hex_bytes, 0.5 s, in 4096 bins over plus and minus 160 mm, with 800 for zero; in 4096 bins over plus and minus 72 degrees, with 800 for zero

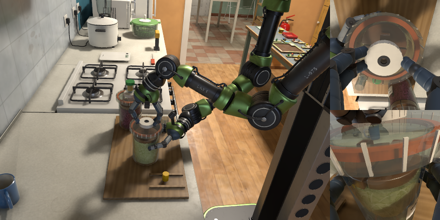R -31 667 861, -93 16 -33, -33 0 94, 99, tips 0 -60 145, 12 57 147, -12 57 147. L -37 582 860, 1 100 1, -100 1 1, 47, tips 0 32 145, 12 -33 146, -12 -32 146. Base. Camera 774, 3 53 85, 100 -6 0

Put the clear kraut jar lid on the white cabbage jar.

8007FC80280080080053D80080080080080080080080080080F7FB7DC7F88024C78868008EF82480072E82180072C822800800800
